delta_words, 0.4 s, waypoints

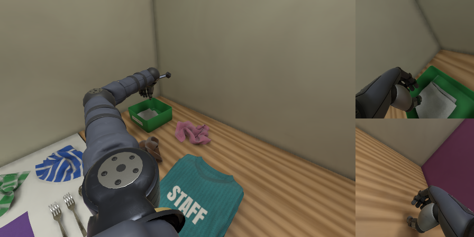R 466 472 -209, 16 98 6, 90 -17 40, 30, tips 15 24 124, 21 69 125, 4 70 125, -12 70 122, -27 72 109. L -183 403 806, -8 99 13, 52 15 -84, 18, tips 15 -30 124, 21 -63 125, 4 -64 125, -12 -64 122, -28 -66 109. Base. Head 63 35. Camera 589, 0 58 81, 100 0 0

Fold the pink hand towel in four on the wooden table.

R right 0 close 1t500500500i500500500m500500500r500500500l500500500 L right 7 up 2 near 3 tipnear 1 cw 1 tipright 1 open 2t500503500i500497500m500497500r500497500l500497500 B500500500
